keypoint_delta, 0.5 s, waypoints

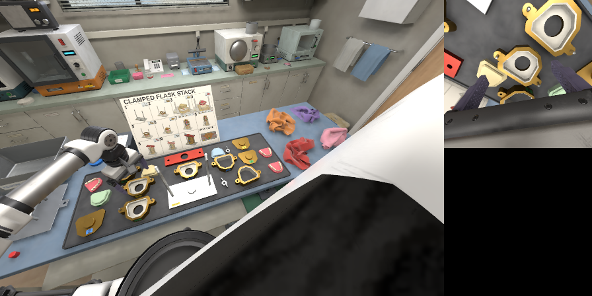R -347 522 301, 1 100 0, -36 0 -93, 110. Base. Camera 613, 0 75 66, 100 0 0

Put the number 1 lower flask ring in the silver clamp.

R498515500498500501502500499
